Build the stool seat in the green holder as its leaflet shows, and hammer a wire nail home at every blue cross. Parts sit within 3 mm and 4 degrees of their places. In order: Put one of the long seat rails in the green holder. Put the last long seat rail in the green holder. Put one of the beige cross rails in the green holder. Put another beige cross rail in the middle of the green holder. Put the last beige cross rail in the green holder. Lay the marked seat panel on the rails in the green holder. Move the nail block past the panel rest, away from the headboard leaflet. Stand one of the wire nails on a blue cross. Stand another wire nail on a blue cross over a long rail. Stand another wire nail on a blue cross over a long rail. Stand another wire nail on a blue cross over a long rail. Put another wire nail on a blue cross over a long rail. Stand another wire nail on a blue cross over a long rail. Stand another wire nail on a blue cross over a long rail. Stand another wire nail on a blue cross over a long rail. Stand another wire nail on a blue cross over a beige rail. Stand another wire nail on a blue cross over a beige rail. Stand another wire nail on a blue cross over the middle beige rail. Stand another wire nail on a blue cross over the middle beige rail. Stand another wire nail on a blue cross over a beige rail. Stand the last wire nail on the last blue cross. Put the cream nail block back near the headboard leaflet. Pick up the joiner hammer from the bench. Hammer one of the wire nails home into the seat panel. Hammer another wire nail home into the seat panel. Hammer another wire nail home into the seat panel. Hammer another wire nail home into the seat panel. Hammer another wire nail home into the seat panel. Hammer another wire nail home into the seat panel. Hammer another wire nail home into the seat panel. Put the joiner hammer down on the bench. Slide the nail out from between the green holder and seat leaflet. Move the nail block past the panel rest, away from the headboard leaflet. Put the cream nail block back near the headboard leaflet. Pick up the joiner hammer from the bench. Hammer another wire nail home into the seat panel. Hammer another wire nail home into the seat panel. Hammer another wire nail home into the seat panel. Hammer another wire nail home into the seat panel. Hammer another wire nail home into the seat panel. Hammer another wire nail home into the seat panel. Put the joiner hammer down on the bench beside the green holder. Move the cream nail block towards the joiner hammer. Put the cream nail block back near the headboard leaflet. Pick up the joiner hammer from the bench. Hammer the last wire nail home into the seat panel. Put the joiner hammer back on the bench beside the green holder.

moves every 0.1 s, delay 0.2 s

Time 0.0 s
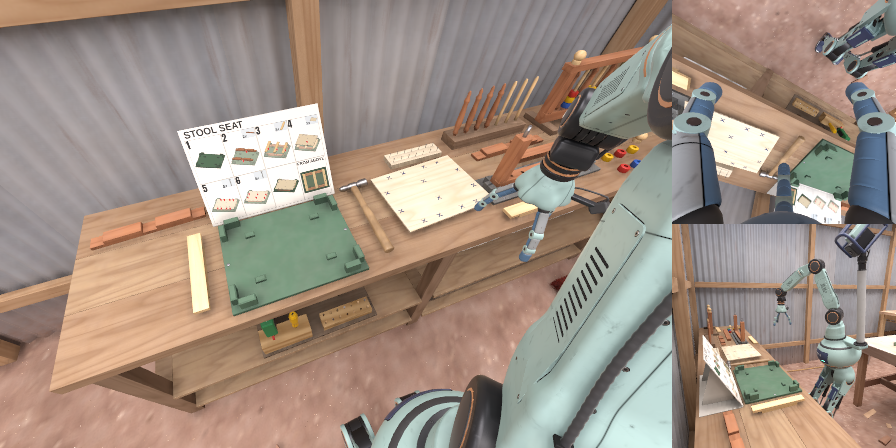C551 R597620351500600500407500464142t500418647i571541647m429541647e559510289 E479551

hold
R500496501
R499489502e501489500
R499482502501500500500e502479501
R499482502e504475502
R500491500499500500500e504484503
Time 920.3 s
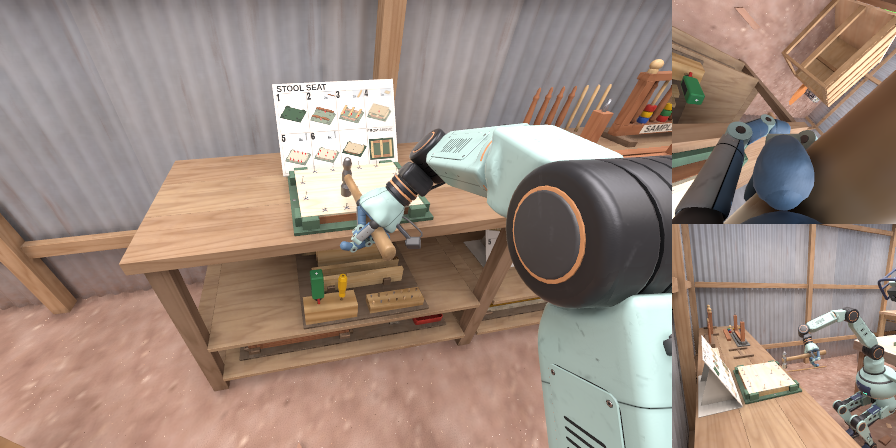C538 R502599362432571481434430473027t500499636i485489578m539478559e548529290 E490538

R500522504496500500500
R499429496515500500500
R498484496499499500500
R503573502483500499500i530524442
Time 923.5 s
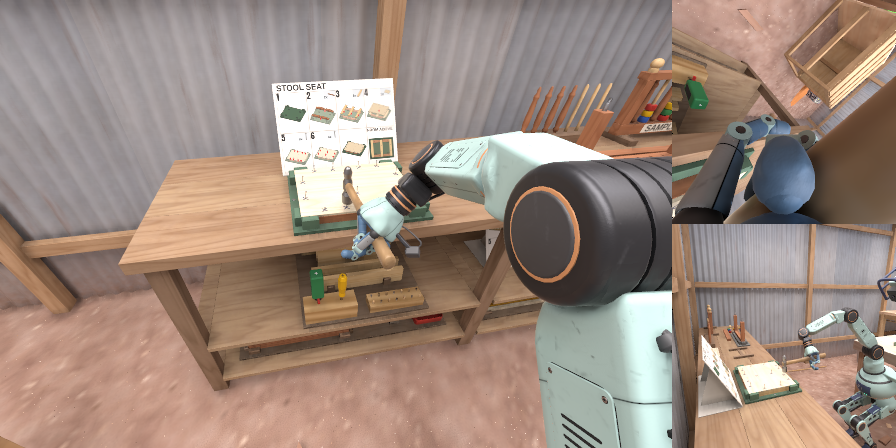C538 R502599362433572483433431471027t500499636i485490578m538478558e548530291 E490538

R501520505494500501500
R499428497514500501500
R498483495499500500500
R502571501483500499500
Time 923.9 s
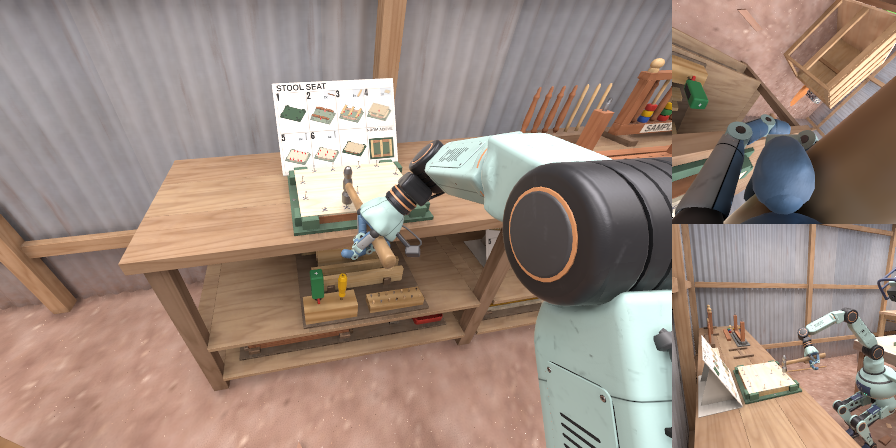C538 R502605362433572481433430473027t500499636i485489578m539478558e548530291 E490538

R500521505495500500500
R499428498514500500500
R499483496499499500500
R503573501483500499500
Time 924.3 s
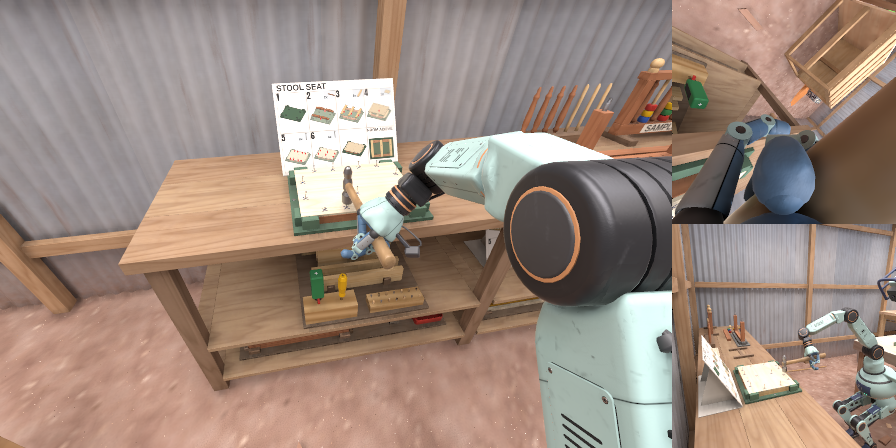C538 R502605362433572482433431473027t500499636i485489578m539478558e548530290 E490538

R500521504494500500500
R498428497514500500500
R498484496499499500500
R503572501483500500500
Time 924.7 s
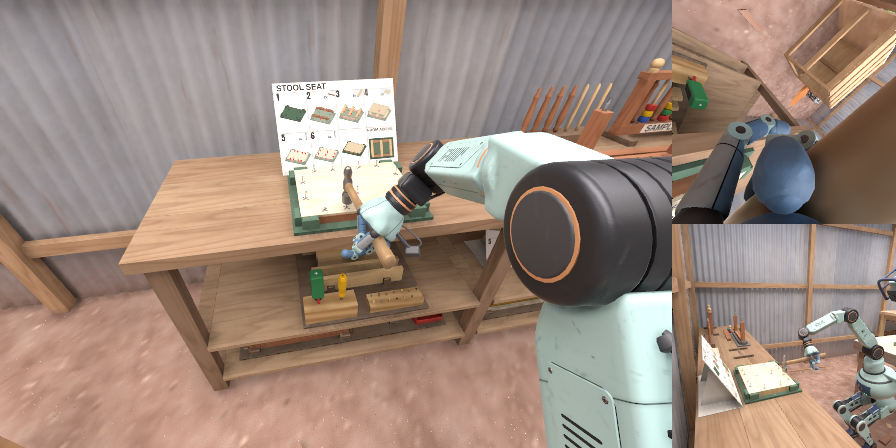C538 R502599362433572483433431471027t500499636i485490578m539478558e548530291 E490538

R501521505494500501500
R499427497514500500500
R498483495499500500500
R503575502482500499500
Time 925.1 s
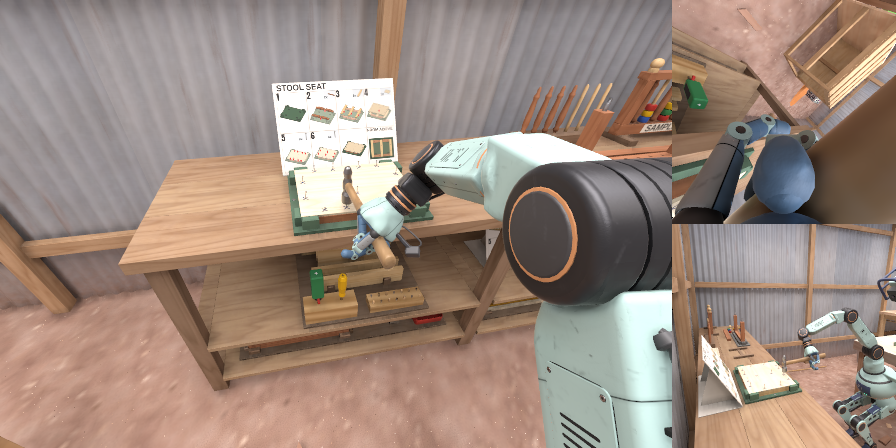C538 R502599362433572483434431471027t500499636i485490578m538478558e548530291 E490538

R501536507491500500500
R499445500511500500500
hold
R500497501497500500500
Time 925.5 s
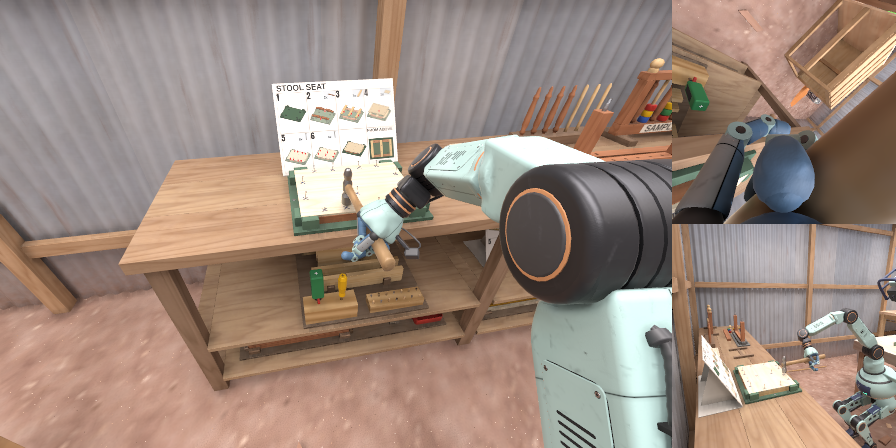C538 R502603362433572482433431472027t500499636i485489578m538478558e548531293 E490538

R501523504494500500500
R501520501496500500500
R501513499498500500500
R501509500499500500500
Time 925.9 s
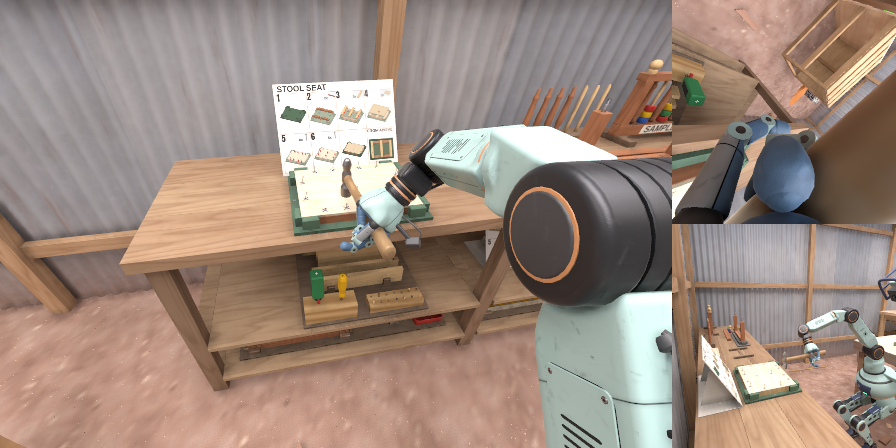C538 R502601363433571480433430474027t500499636i485489578m538478558e548530291 E490538

R501506501
R501504500
R500502499502500499500
R500500500
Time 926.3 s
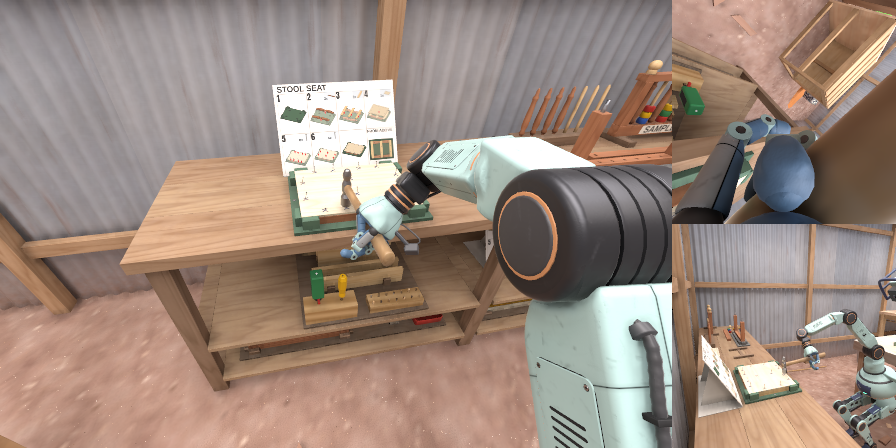C538 R502605363433570477434429477027t500499636i485490578m538478558e548533295 E490538

hold
hold
hold
R499459497510500501500
R498435495515499501500
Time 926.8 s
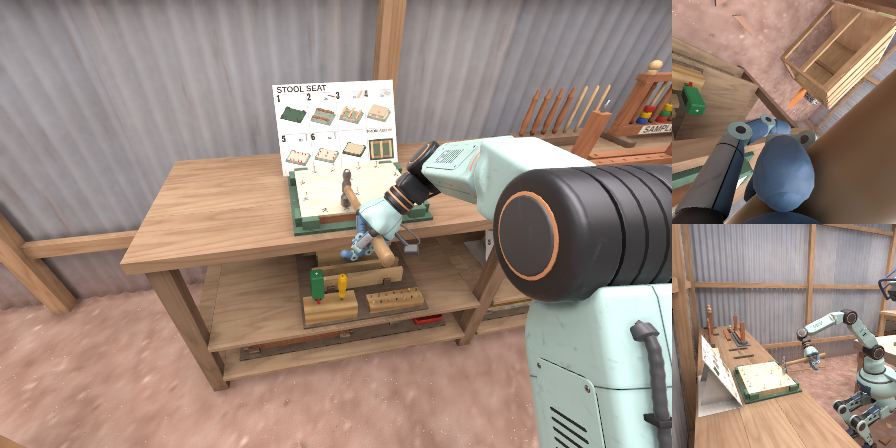C538 R502605363433571477433429476027t500499636i485490578m538478558e548533295 E490538

R501506496501500500500
R503586502484501499500
R500523504496500500500
R498429497515500500500
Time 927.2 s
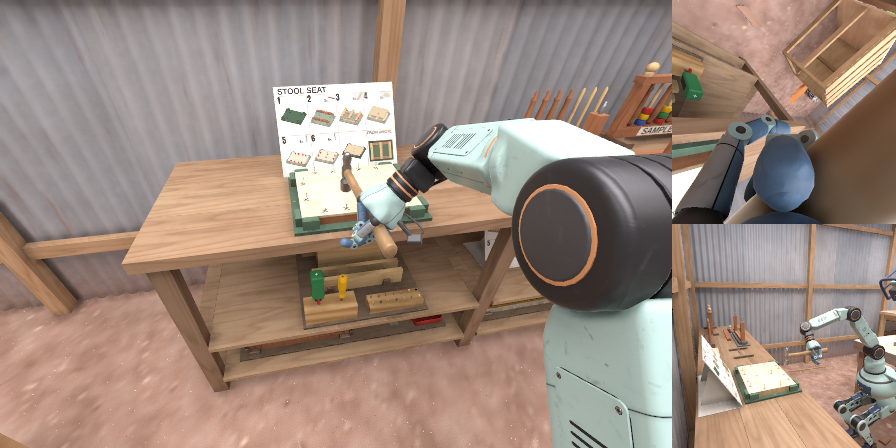C538 R502603362433571479434430475027t500499636i485489578m538478558e548528290 E490538

R498485496499500500500
R503573501483500499500
R501521505495500500500
R499428497514500500500
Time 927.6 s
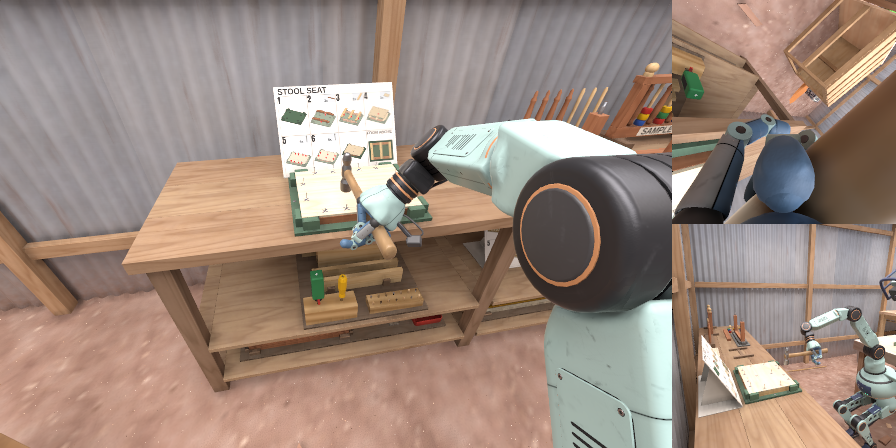C537 R502596363433572484434431470027t500499636i485489578m538478558e548528291 E490538

R498483495499499500500
R502573501482500499500
R500521505494500500500
R499427497514500501500
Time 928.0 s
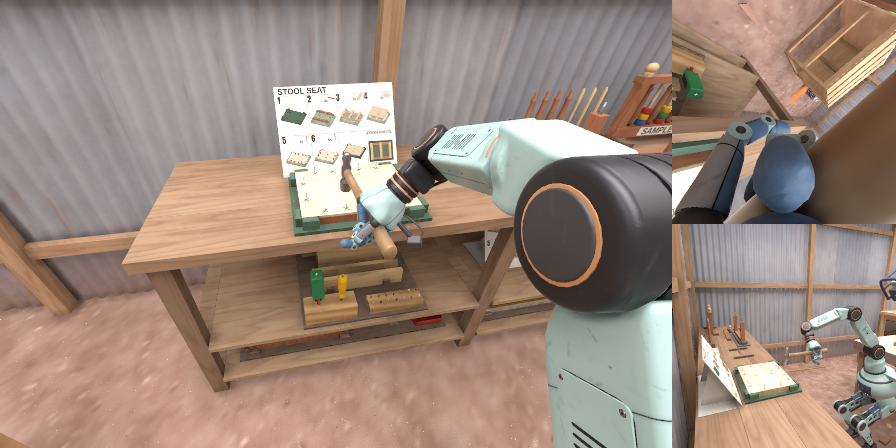C537 R502603362433572480433430473027t500499636i485489578m538478558e548527290 E490538

R499484496498500500500
R503572502483500499500i530524442
R500521505495500500500
R498428497514500500500
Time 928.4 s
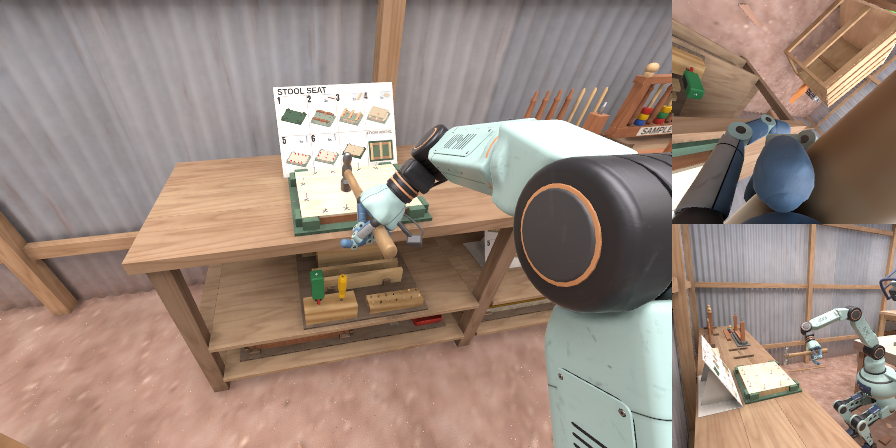C537 R502603362433572480433430474027t500499636i485489578m538478558e548527290 E490538

R498483496498499500500
R503572501482500500500
R501522504494500501500
R499427497514500500500
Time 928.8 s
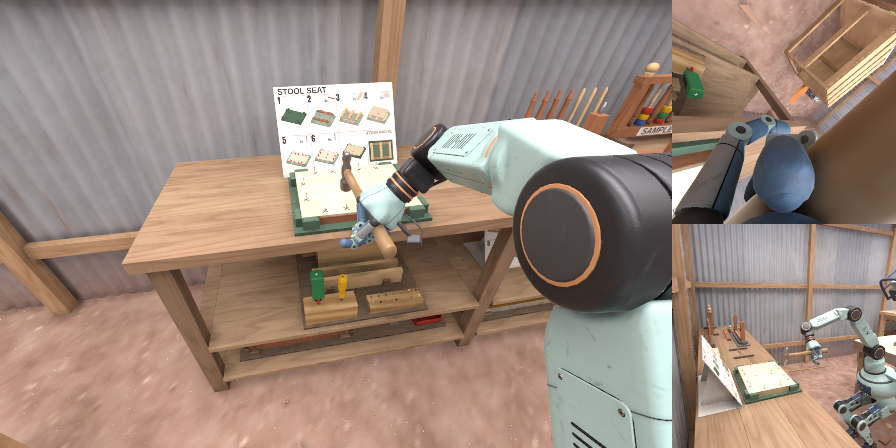C537 R502603363433572480433430474027t500499636i485490578m538478558e548528290 E490538

R498483496499500500500
R502571501483500499500
R500522504494500500500
R499428497514500500500
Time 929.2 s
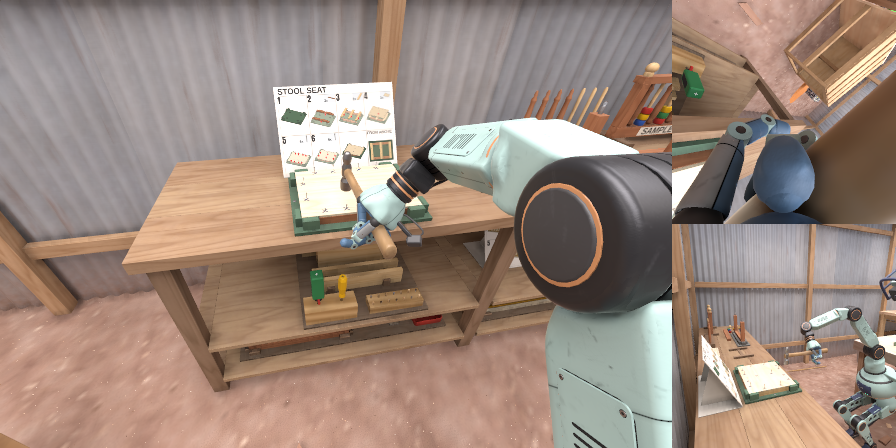C537 R502603363433571480434430474027t500499636i485490578m538478558e548527290 E490538

R499484496499499500500
R503571501483500499500
R500521504494500500500i530524442
R498428497514500501500m442529460
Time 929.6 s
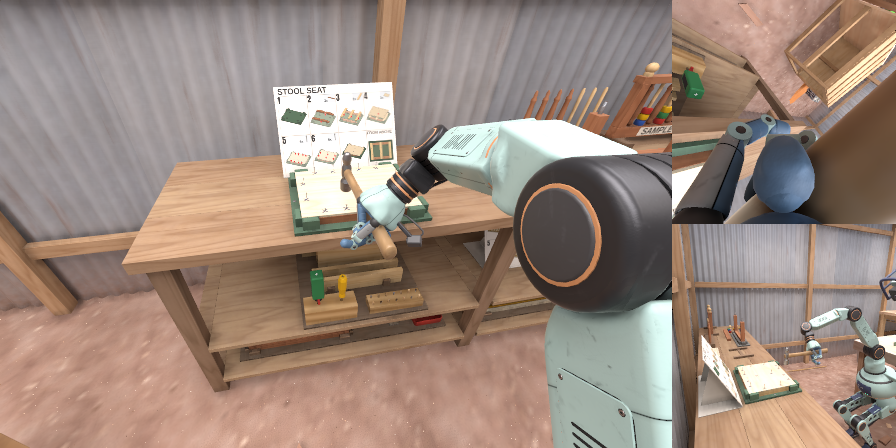C537 R502603362433572480433430473027t500499636i485490578m538478558e548527290 E490538

R498483496499500500500
R503571501483500499500
R501521504494500500500
R499429498514499500500
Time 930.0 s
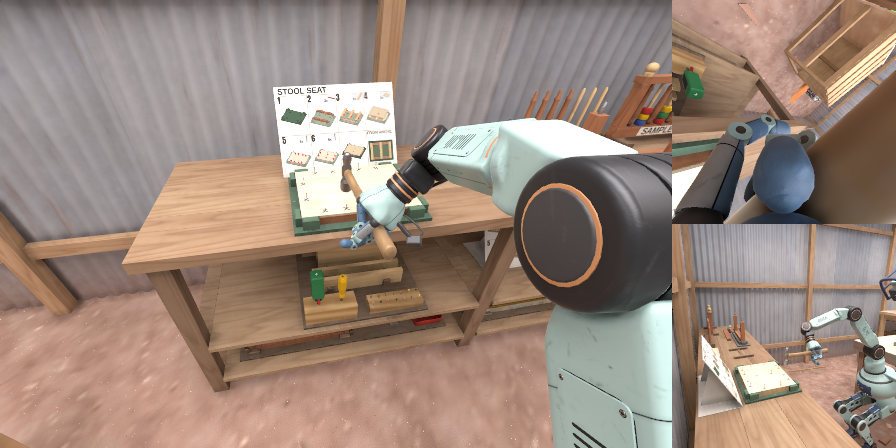C537 R502603362433572481433430474027t500499636i485489578m538478558e548527290 E490538

R498483497499499500500
R502572501483500500500m442528462
R500521504494500501500
R499428497514500500500
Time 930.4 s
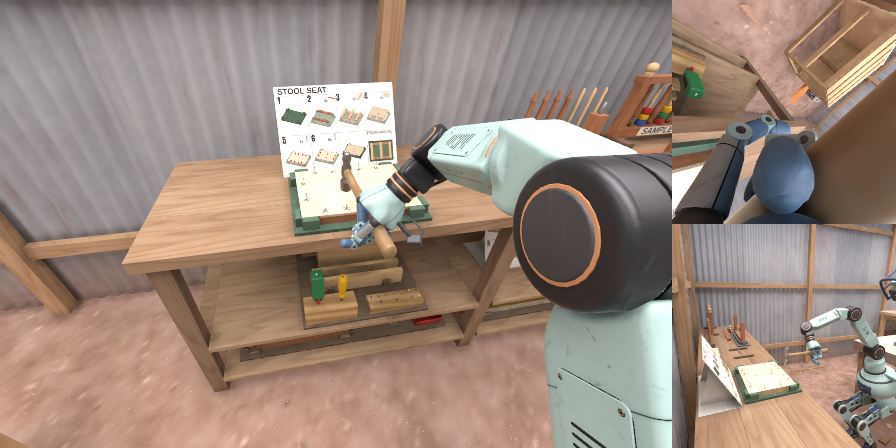C537 R502603362433572480433430473027t500499636i485489578m538478558e548527290 E490538

R499484496499500500500
R503572501483500499500
R500520505494500500500
R498428497514500500500
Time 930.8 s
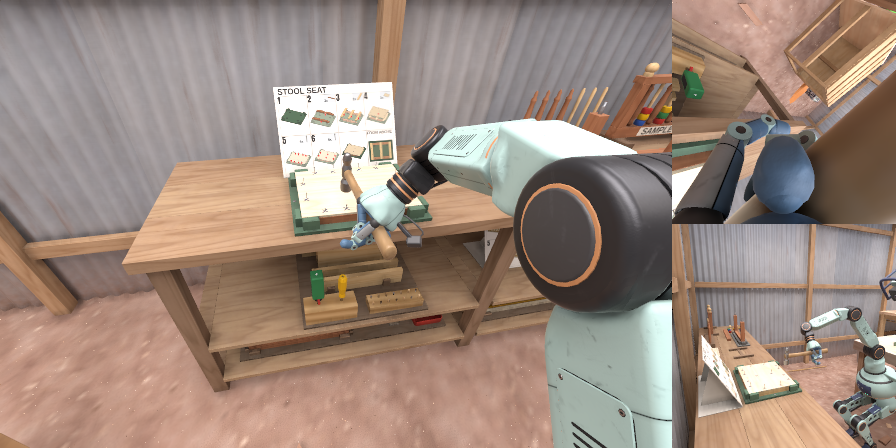C537 R502603362433571480434430474027t500499636i484489578m538478558e548527290 E490538

R499484496499499500500
R503573501483500499500
R500522505494500501500
R498427497514500501500m441528460
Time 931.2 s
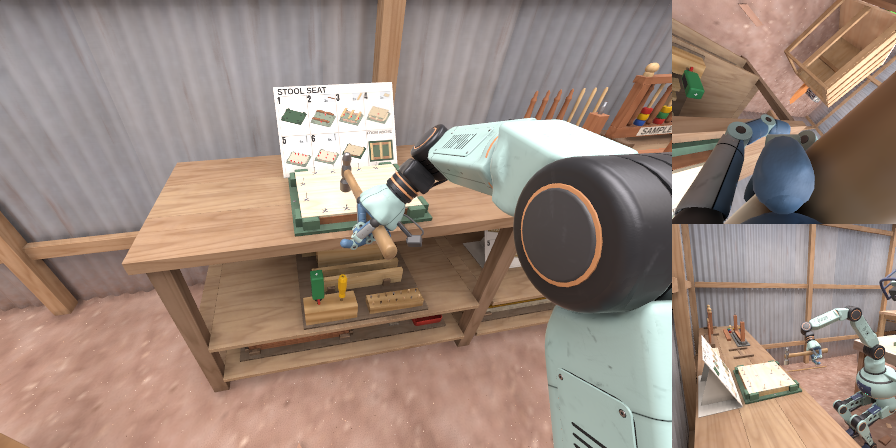C537 R502603362433572480433430473026t500499636i485489578m538478558e548527290 E490538

R499482496499500500500i530525442
R503571501483500499500
R500521505494500500500
R499427497514499500500
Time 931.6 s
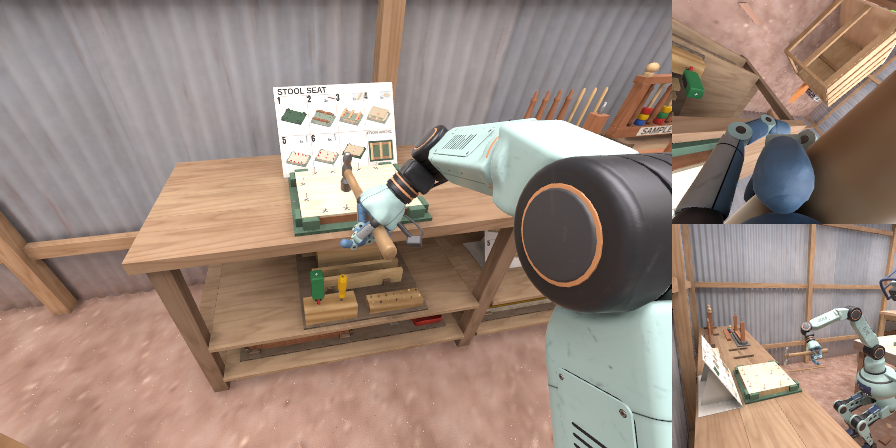C537 R502596363432572484434431470026t500499636i485489578m538478558e548527291 E490538

R499483495499499500500
R503574502482500499500
R500535506491500500500
R499445500510500500500
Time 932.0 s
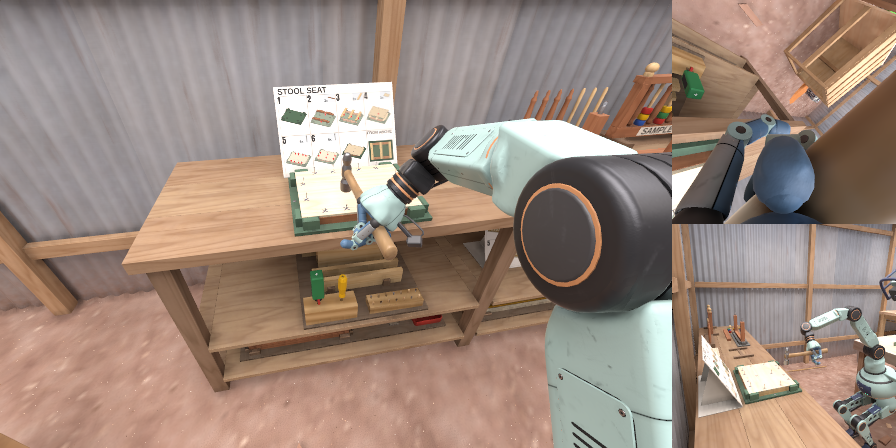C537 R502603362433571480434430473027t500499636i485489578m538478558e548527290 E490538

R497450497
R500496501498500500500
R501522503495500500500
R501520501496500500500
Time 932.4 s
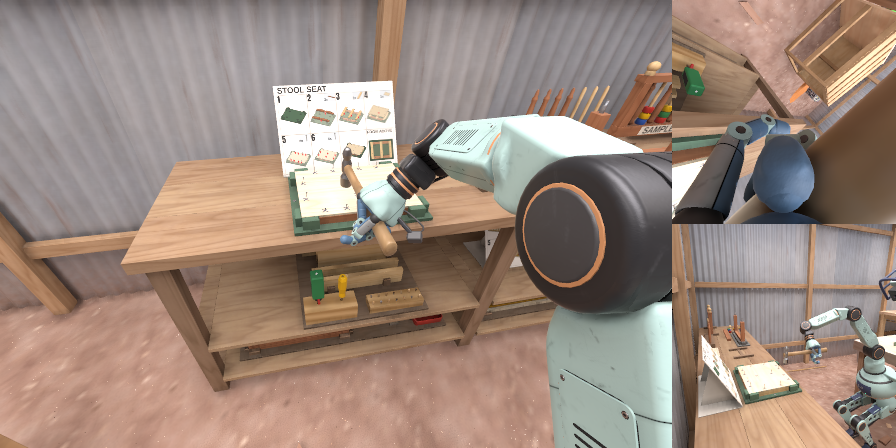C538 R502595363433572484434431470027t500499636i485489578m538478558e548527289 E490538

R501513500498500500500
R501509500500500500500
R501505500501500500500i530524442
R500504500
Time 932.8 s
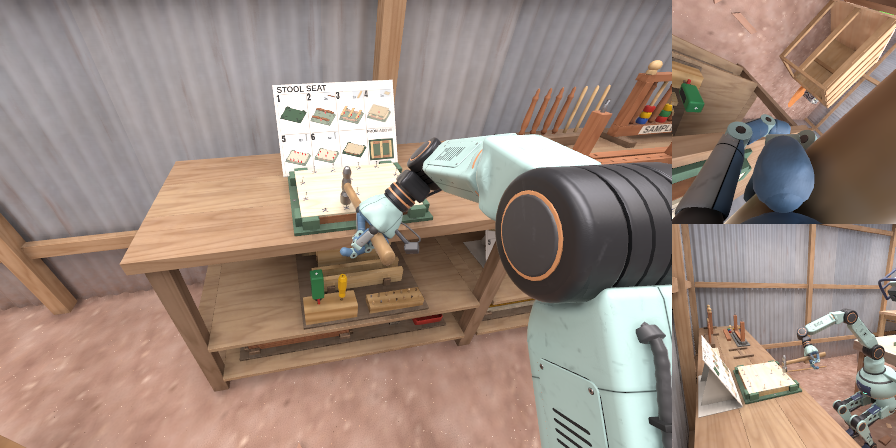C538 R502604363432570478434429476027t500499636i485489578m538478558e548532294 E490538

hold
hold
R501500500
hold
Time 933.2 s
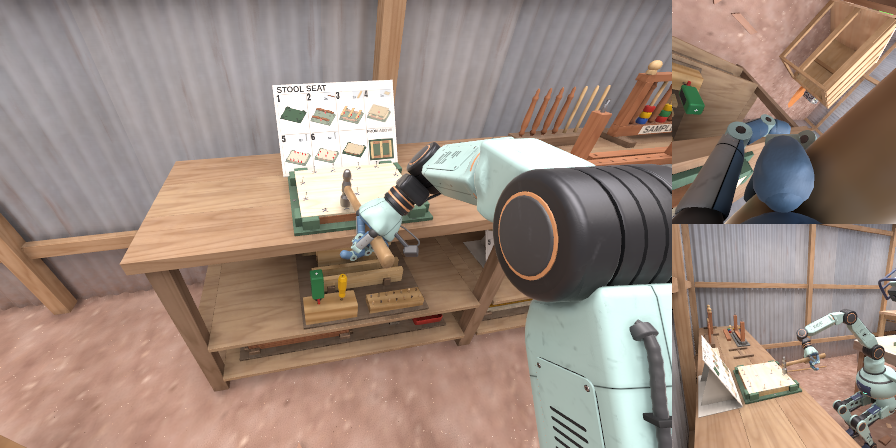C538 R502605363432570478434429476027t500499636i485489578m538478558e548533295 E490538

hold
R500499500
hold
Rm441527461
R500498501
R501492503
R502486507
R503489513502500499500
R504498517
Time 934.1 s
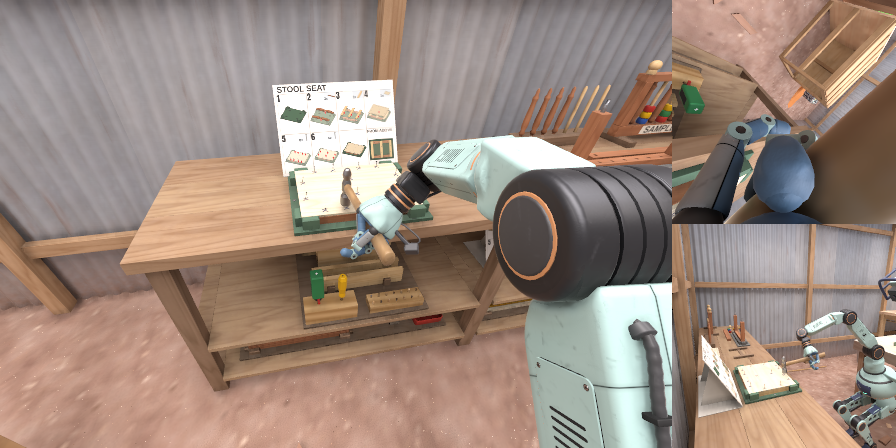C538 R502603364432570477434429477026t500499636i485489578m538478558e548533295 E490538

R502506513
R501510506
R500511501
R501510500
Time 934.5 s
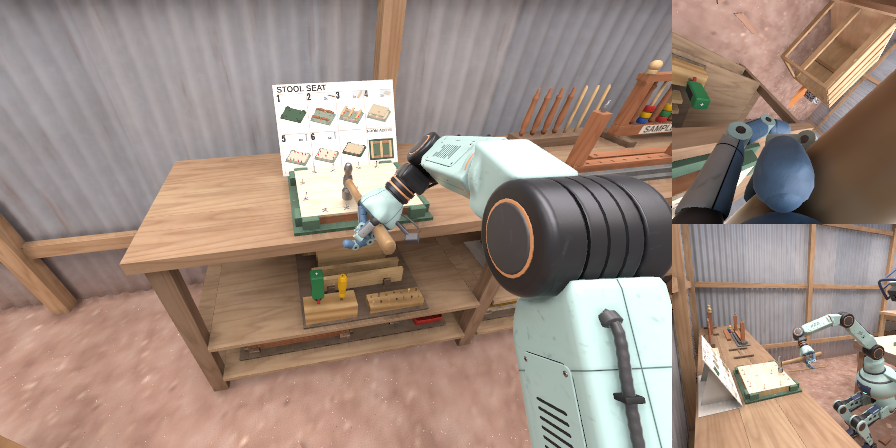C538 R503604369433570477434429477026t500499636i485489578m538478558e549537299 E490538

R501506500
hold
R500499500
hold
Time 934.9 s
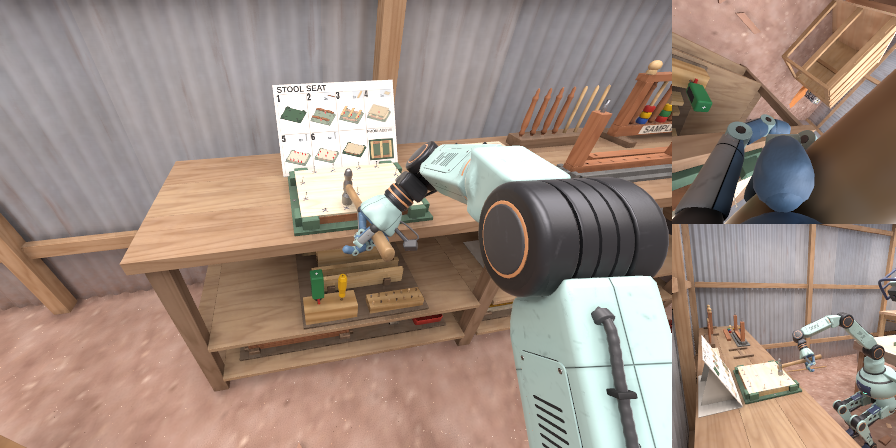C538 R503608369433570477434429477026t500499636i485490578m538478558e549538300 E490538

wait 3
R500490500
R500481500
R500477500
R501481500
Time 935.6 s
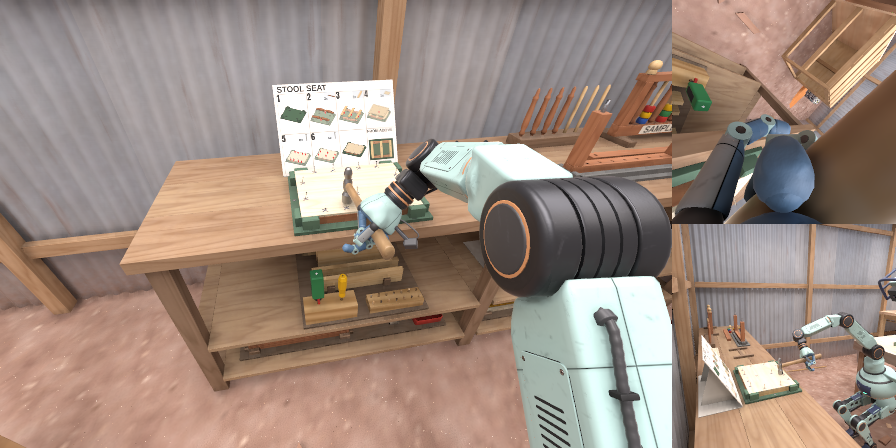C538 R503605369433570477434429477026t500499636i485489578m538478558e549538300 E490538

R501489500
R500495501
R500498501
Ri530523442
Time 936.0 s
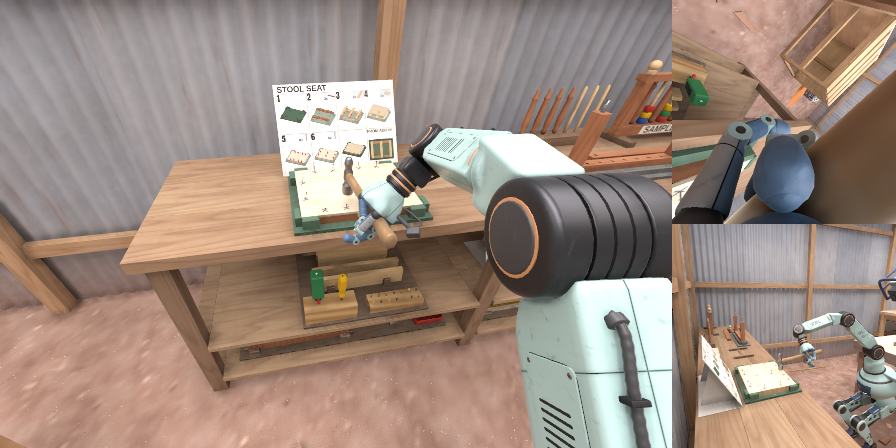C538 R503599369433570477433429477026t500499636i485489578m538478558e549536299 E490538

R500499499
R499499493
R498499488
R497498486502500499500
R498498488m441528461
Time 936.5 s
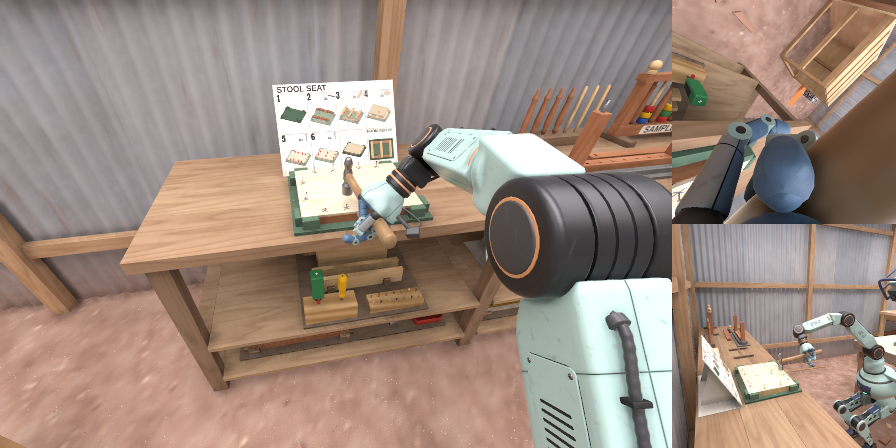C538 R503599368433570477434429477026t500499636i485490578m538478558e549536298 E490538

R499498493
hold
R500499500
R500499500
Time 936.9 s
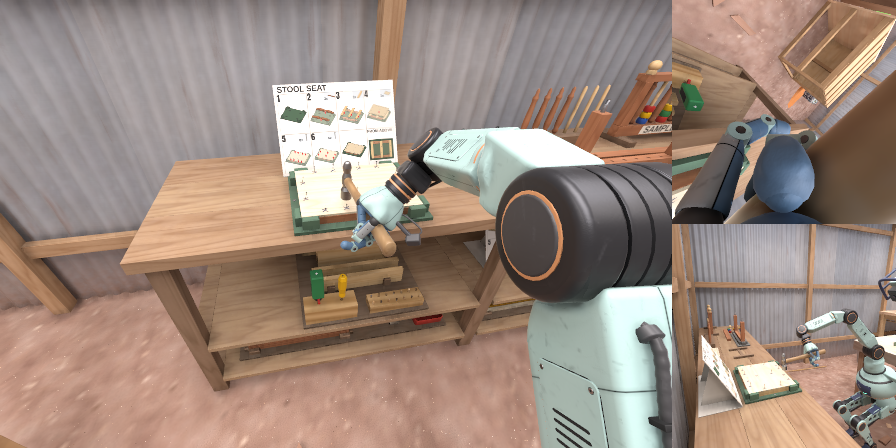C538 R502599363433570477433429477026t500499636i485490578m538478558e548532294 E490538

R500494499504500499500
R499469497511500500500
R499458496515500500500
R501526498500500499500
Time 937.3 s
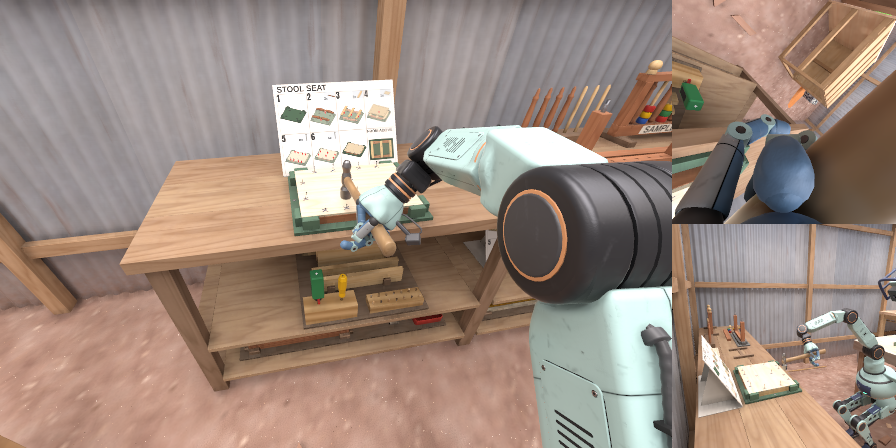C538 R502597363433571478433430476026t500499636i485490578m538478558e548531293 E490538

R503590501484500499500
R500522503497500500500
R499429497515500500500
R498484496499500500500
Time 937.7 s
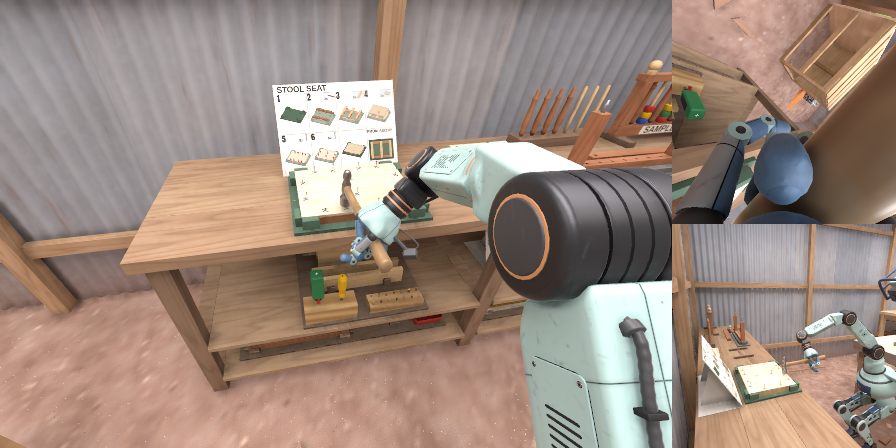C538 R502609363433571478433430475026t500499636i485490578m538478560e548534295 E490538

R503572502483501499500
R500521504494500500500
R499428497513500500500
R498484495498500500500
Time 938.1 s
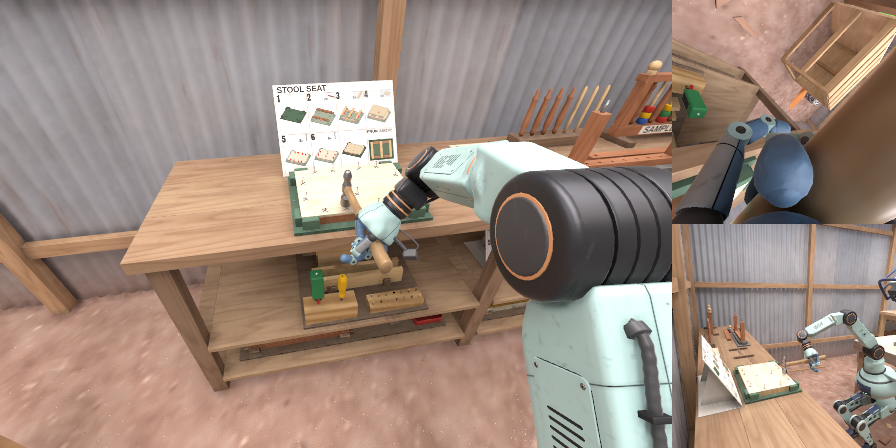C538 R502609363433571479433430475026t500499636i484490578m538478560e548533294 E490538

R502572502483500499500
R500522505495500500500
R499428497514500500500i530523443
R499484495498500500500
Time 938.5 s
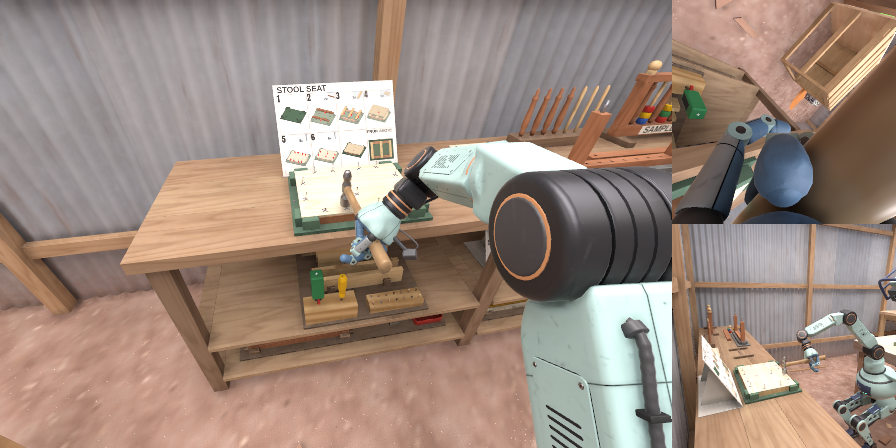C538 R502609363433572479433430475026t500499636i484490578m538478560e548533295 E490538

R503572501482500500500
R500521505494500501500
R499428497514500500500
R498484496498499500500i530524442
